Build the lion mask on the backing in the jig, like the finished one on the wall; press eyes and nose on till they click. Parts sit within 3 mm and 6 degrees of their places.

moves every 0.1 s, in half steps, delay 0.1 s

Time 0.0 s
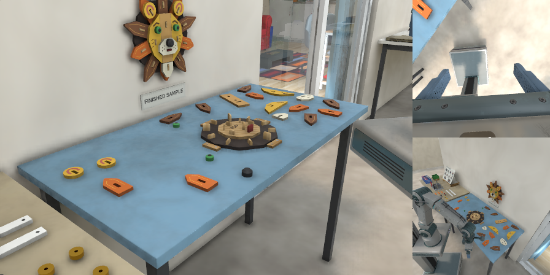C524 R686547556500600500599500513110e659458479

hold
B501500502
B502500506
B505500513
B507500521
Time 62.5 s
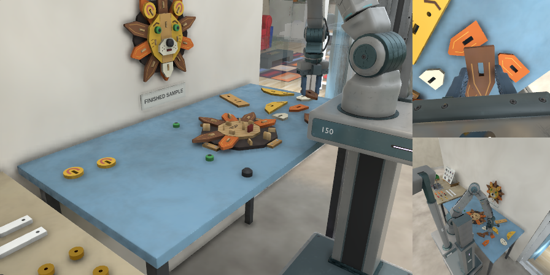C524 R601607589501600500599499513045e585475544

R414498420500498500500
R417498416500498500500
R418500415498496501500
R420500414498496501500
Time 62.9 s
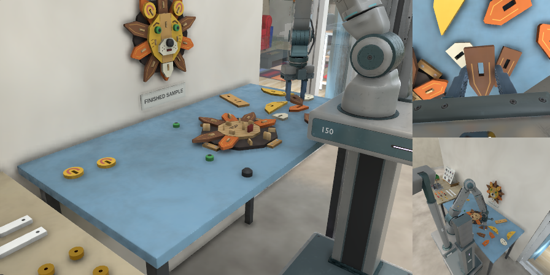C524 R580607570500600501599499515045e576470527

R421500412
R423500411500498500500
R425500410500496500500
R426500407
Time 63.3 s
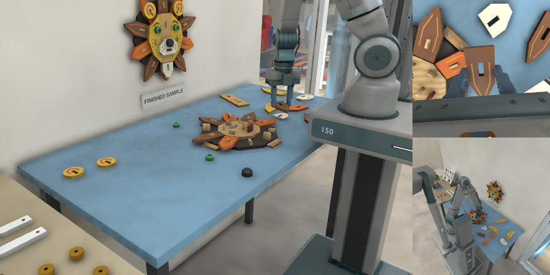C524 R563607551501600500598499517045e570469513

R428500404498496501500
R430500403
R433500404501496502500
R437502404
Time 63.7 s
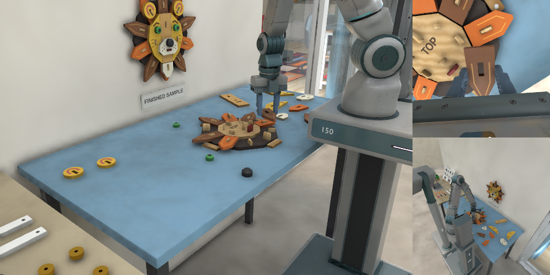C524 R548607530501600500598499520045e566469497

R443506406
R452522421498498501500
R465536442
R479536466498498501500
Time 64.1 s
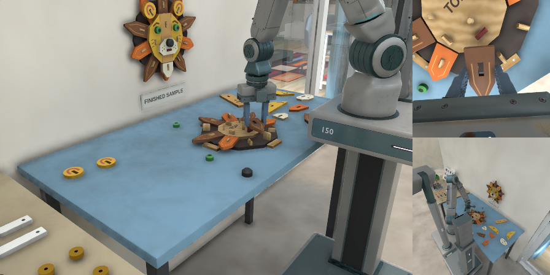C524 R537611512501600501598499521045e561473485

R492528484
R499514494
R500504500
hold
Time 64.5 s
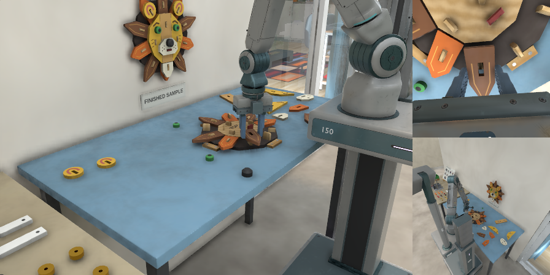C524 R535616508500600500598500522045e558475486

hold
R497504499
R497510499
R498512501
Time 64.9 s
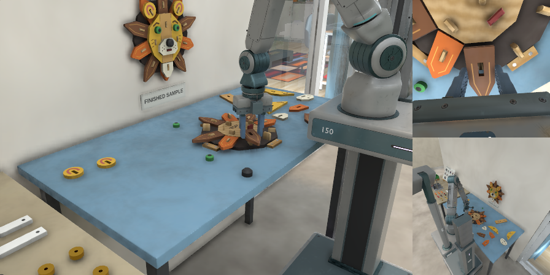C524 R534616508500600500598500522045e557476487

R500510500
R500510500
R500512500
R500512500
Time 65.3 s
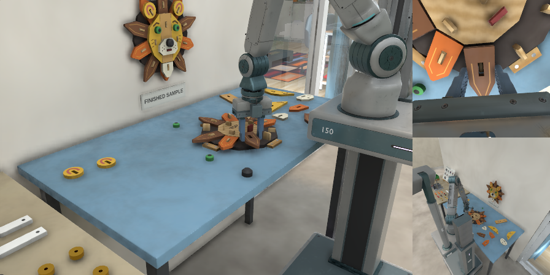C524 R534619508500600500598500522045e555478489

R500512500
R500512500
R500512500
hold
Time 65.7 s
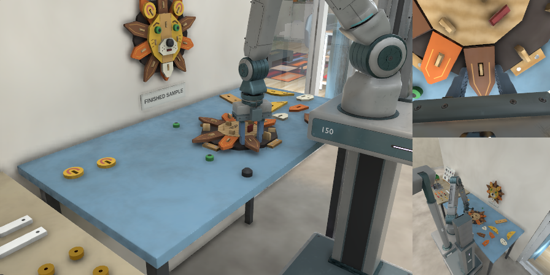C524 R534621508500600500598500522045e552479491

R500502500
hold
hold
R500502500500500500510
R500502500500500500508
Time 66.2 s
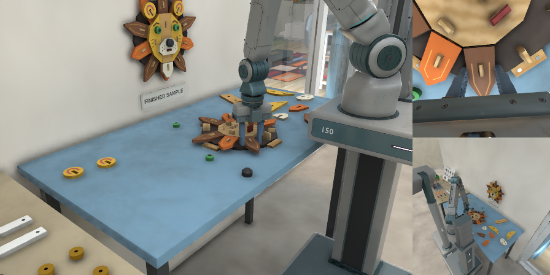C524 R534622508500600500598500522045e552479491

hold
hold
R500492500
R500480500
